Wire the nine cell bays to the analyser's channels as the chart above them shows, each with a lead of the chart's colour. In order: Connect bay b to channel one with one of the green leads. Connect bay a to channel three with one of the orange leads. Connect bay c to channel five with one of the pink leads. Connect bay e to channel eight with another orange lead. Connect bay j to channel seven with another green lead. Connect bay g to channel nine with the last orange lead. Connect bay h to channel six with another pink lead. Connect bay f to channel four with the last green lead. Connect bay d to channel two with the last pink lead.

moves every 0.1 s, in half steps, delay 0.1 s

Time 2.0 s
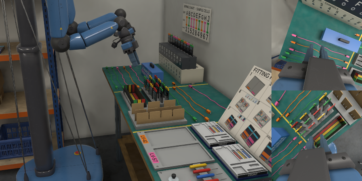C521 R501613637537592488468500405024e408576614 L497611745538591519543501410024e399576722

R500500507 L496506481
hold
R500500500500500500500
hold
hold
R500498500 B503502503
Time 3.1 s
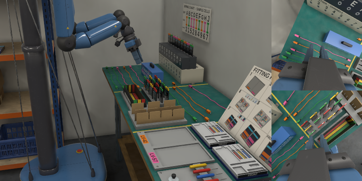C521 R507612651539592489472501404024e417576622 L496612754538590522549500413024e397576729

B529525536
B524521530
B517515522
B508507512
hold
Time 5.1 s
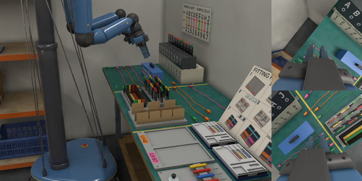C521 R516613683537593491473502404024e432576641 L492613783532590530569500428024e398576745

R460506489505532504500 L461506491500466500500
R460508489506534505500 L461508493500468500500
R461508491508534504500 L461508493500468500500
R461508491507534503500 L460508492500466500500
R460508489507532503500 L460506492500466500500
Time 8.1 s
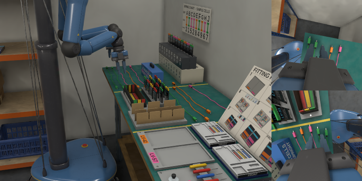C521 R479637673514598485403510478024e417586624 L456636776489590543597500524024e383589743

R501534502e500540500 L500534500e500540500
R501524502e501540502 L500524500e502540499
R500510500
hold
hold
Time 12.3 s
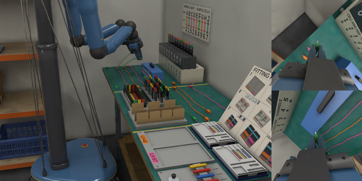C521 R508629738526594524463532413012e447598660 L497632791540590520573482434012e402599747

R543484592510466497500 L570502526495534493500
R545486591510466500500 L572506525495534493500
R545488591510466500500 L572514522495536493500
R545488591512466499500 L572520515497536495500
R548492589510466500500 L567534501496534498500
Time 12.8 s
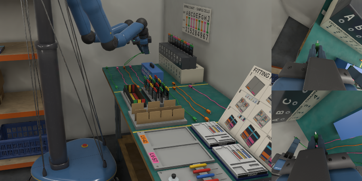C521 R520625764516591539494540409012e461590677 L517634798548588500546475415012e419596757

R553496582508466501500 L562546490496532498500
R559506566508470501500 L556550485497528500500
R560516546506478501500 L550548484500522500500
R545518525503486500500 L536538489500512500500
R529512509502492499500 L520524493
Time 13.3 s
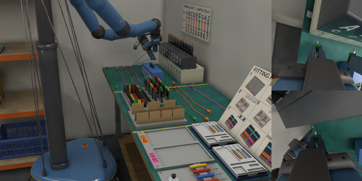C521 R535627782503588547517546413012e479572693 L533647796547587486522473407012e435589765

R513506501502496499500 L507510495
L500502497
hold
hold
hold
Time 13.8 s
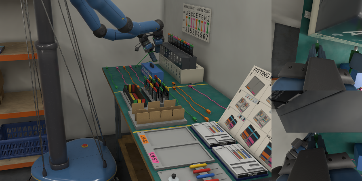C521 R538628783502588548520547414012e483567696 L535649795547587485522472406012e438587766

hold
R507500503 L508498501
R512498504500500503500 L515498504
R518498504 L518500504
R521500505 L518500504
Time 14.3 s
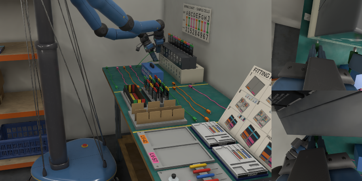C521 R540628783501588548520547414012e485565697 L537649796547587485522472406012e440586767

R520500503 L521498505502500499500
R521500505 L523500505
R525500507500500497500 L525500507
R525500507 L526500506
R525500507 L525500507
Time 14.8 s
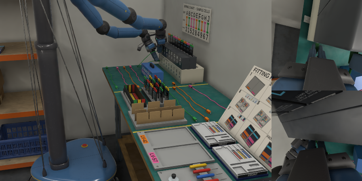C521 R542628784500588547520546414012e490555701 L540649796546588485522473406012e444583769

R521500505
R510500503 L512500504
R504500502 L507500503
R500500500 L503500500
R497500500 L499500498
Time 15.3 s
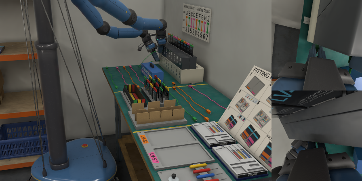C521 R543628784501588548520547414012e490557700 L540649796546587485522473406012e444583769

R496500498
hold
hold
R499498498500500500500 B500500500
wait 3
R499498498500500500512 L500500500500500500512
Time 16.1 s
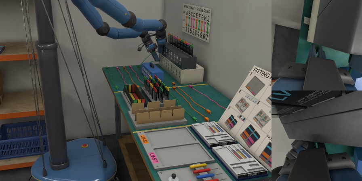C521 R543628784502588548520547414012e488560699 L540649796547587486522473406012e443584768

hold
hold
hold
L499498498
R498492497500504500500 L494492502500498500500
R493484490500508500500 L486484505500494500500
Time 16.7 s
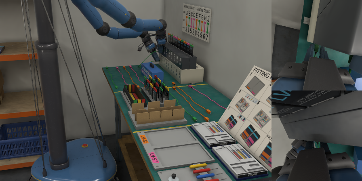C521 R543628784502588548520547414024e488560699 L540649796547587486522473406024e443584768

R487476475499514498500 L473468510500488500500
R483470458497522495500 L460454513500482500500
R477476443494530495500 L454448511501476502500
R469490429494534495500 L447452505501470504500
R466502421494534495500 L444464498499468506500
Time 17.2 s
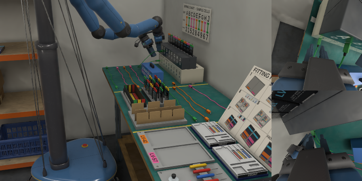C521 R539622775512589545506544411024e478575690 L532640799548587493535473410024e434590765

R466508421492536496500 L447480491500466507500
R466508421492536496500 L451490486501466509500
R466508421491536494500 L453496482500468510500
R465510419489536495500 L453500479500468510500
R465510419490536497500 L453504479500466510500
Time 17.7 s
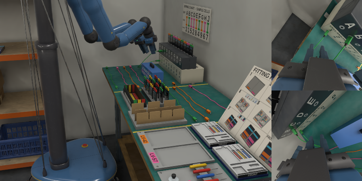C521 R530623753530590532478539411024e463590675 L518634797542590507563477426024e423595757

R468512420490536497500 L455506481500466510500
R469516419490536497500 L455506481498468511500
R469518419490536497500 L456508480497468510500
R469520419490536497500 L457508481497468510500
R468520417489536498500 L457510481497468510500
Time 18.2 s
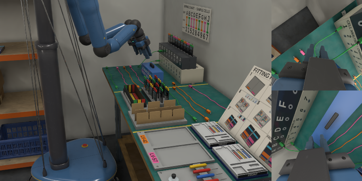C521 R521626731540591512449533420024e451596663 L505635791529594518585483450024e415598752

R469520419490536500500 L457510481497468510500
R471522418490536500500 L460512482497468510500
R471524418490536500500 L460512482497466510500
R471524418490536500500 L459514480494466509500
R471524418490536500500 L460512482494468509500
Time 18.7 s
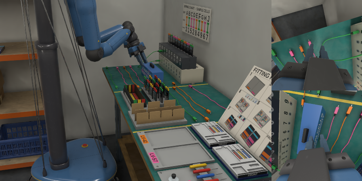C521 R512632708541590489425527440024e442599652 L493638786514596522597490480024e411599749

R472526419490536500500 L458512483496468508500
R472526419491536501500 L460514482495468506500
R473526421492534503500 L463514482493470507500
R475524427491532501500 L467512484493472507500
R481518442493524500500 L475510489496478505500
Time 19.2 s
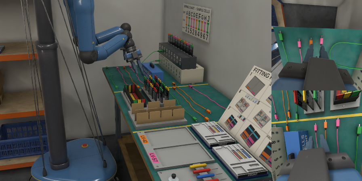C521 R504639685533589469409523466024e435600642 L482642781501598519599497511024e407599747

R488512462496516501500 L483506493497486502500
R492506481498508501500 L492504496498494501500
R497502495 L497502500
R500500500
hold
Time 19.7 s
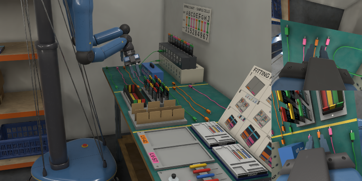C521 R501643676528588462405521478024e432599639 L478644779496599517597500523024e405599747

hold
R502508499 L500506500
R502520499 L500520500
R502538496 L498540501
R505556494 L498558501
R505554494 L498556501
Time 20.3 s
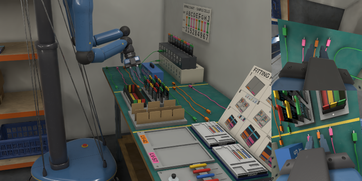C521 R502647676528588462405521478024e432599639 L478649779496599517597500522024e404599747

R504538495 L498540501
R500522497 L500522500
L500508500
hold
R500502500500500500476 L500498500500500500476
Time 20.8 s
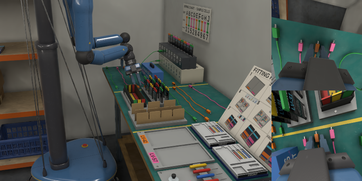C521 R503656675528588462405521478023e431599639 L478658779496599517597500522024e404599747

hold
hold
hold
hold
hold
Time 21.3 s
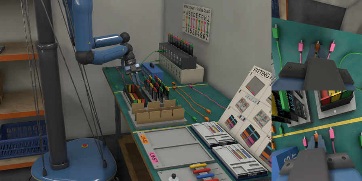C521 R502656675528588462405521478012e431599639 L478658779496599517597500522012e404599747

hold
hold
R502498503500496500500 L502492499500504500500
R501488509500490500500 L504482495500508500500
R502472520500482500500 L509470491500516500500
R504460534501474502500 L511460492500522500500
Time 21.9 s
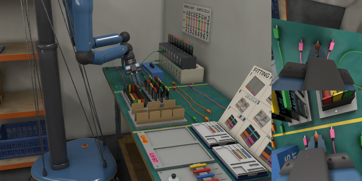C521 R503655676530588463406521475012e431599639 L478656779497599517598500519012e403599747

R509454550503468500500 L518456497500528500500
R515450566502466499500 L524458503498532501500
R518450578500466497500 L530462508498534501500
R522452583500466497500 L535468512500534500500
R523452584502464499500 L535470515500534500500
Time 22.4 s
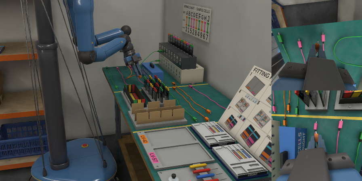C521 R506643691540588474417522448012e435600642 L484645779501599517600500492012e407599748

R520450584502464499500 L535470515500534500500
R519452582502464499500 L535470515500534500500
R522456583502464499500 L535470515500532500500
R525462583502466499500 L536472513500532500500
R526468585502466499500 L538474515500534500500
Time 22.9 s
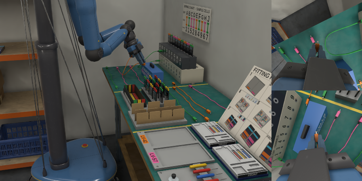C521 R512630714547588490440523424012e443599655 L494637783507599515592500460012e416598751

R527476584504464499500 L539474514500534500500
R529484582504464499500 L539474514500534500500
R532494583503464500500 L542476514502534499500
R535502583503464500500 L545478515500534497500
R537512584503466500500 L545482515500532500500
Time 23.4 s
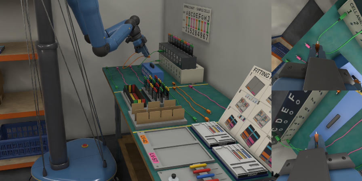C521 R520624737548587508469525408012e451595668 L505630787511599513574500433012e426595754

R539522583503466500500 L546482516500532500500
R540534577503464500500 L549484514500534500500
R540544570503464500500 L552486515500534500500
R539554556503466500500 L555490515500534500500
R538562544503470500500 L559496514500532497500
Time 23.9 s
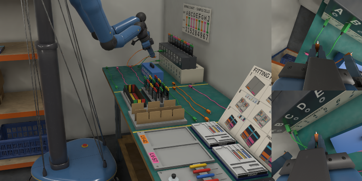C521 R531632760542588524501526403012e461589680 L518626791514599508549500413012e438589759

R535562536503474500500 L560508516500530497500
R534558530501478502500 L558514516500526500500
R527544520501488502500 L544514510500518500500
R517526510 L526510506502510499500
R507510503 L511504502
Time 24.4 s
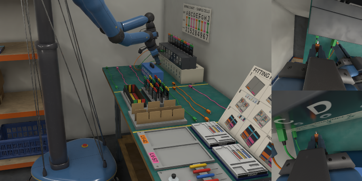C521 R541647770535588534522527406012e471580688 L534628795516599504524500403012e450580764

hold
R499498498
hold
hold
R508500501 L507500503
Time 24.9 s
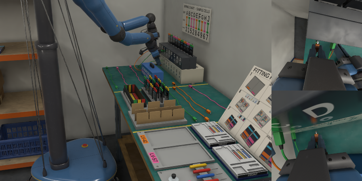C521 R541648770535587534522528406012e472579689 L535628795517598505523501403012e451580765

R514500502 L513500505
R517498503 L518498504
R517498503 L518498504499500498500
R520498503 L520498503
R522500504 L522498507
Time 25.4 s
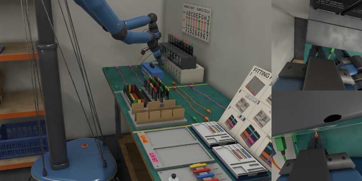C521 R545648771534588534522528406012e475576691 L538628796517599504523500403012e454577766

R525502504 L525500507
R526502506 L526500509
L526500509
L519500506
R511502502 L511500505
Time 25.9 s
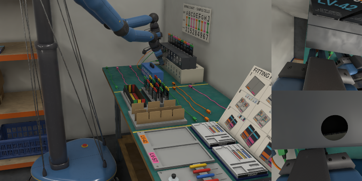C521 R546648771533588534522527406012e478572694 L540628796515599503523500403012e457573767

R506502501 L507500503
R502502499 L501500502
R498500497 L498498501
L498498501
hold
